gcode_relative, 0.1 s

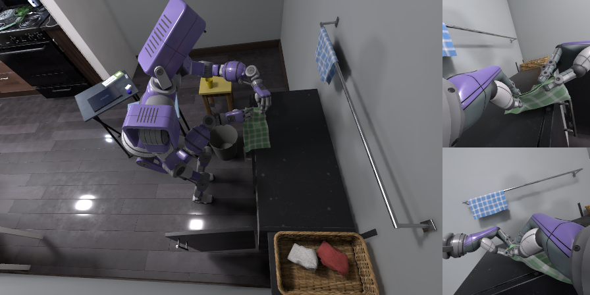R 433 106 889, 69 61 -40, 72 -50 48, 0, tips 14 37 126, 19 50 125, 3 48 126, -13 47 122. L 501 124 857, 0 -62 -78, -53 66 -52, 0, tips 15 -37 126, 22 -52 126, 4 -50 126, -13 -47 122. Base. Camera 439 -645 1750, -15 52 -84, 99 4 -15

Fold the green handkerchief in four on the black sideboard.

T1 G91 G1 X-0.4 Y-2.0 Z0.4 A0.8 B0.5 C-0.8 S0.5
T2 G91 G1 X1.0 Y-2.7 Z2.0 A1.8 B-2.0 C-2.2 S0.0
